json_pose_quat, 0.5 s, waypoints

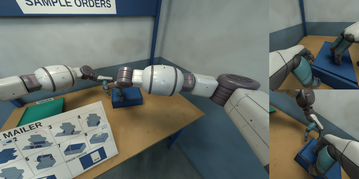R 690 132 107, -1 0 -100, 92 39 -1, 53, tips 21 22 153, 30 94 154, 5 96 154. L 796 216 63, -30 -40 -87, -80 61 0, 68, tips 21 -13 153, 30 -102 155, 5 -102 155. Base. Head 3 40. Camera 225 4 567, 76 4 -64, 5 -100 0
{"right": {"position": [0.690, 0.132, 0.107], "rotation": [0.006, -0.551, -0.835, 0.004], "gripper": 0.053, "thumb": [0.021, 0.022, 0.153], "index": [0.030, 0.094, 0.154], "middle": [0.005, 0.096, 0.154]}, "left": {"position": [0.796, 0.216, 0.063], "rotation": [0.231, 0.429, -0.866, 0.116], "gripper": 0.068, "thumb": [0.021, -0.013, 0.153], "index": [0.030, -0.102, 0.155], "middle": [0.005, -0.102, 0.155]}, "base": [0.000, 0.000, 0.000], "head": [0.051, 0.698]}

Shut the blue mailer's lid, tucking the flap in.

{"right": {"position": [0.685, 0.131, 0.102], "rotation": [0.042, -0.550, -0.832, 0.058], "gripper": 0.055, "thumb": [0.021, 0.021, 0.153], "index": [0.030, 0.096, 0.155], "middle": [0.006, 0.095, 0.154]}, "left": {"middle": [0.006, -0.102, 0.155]}}
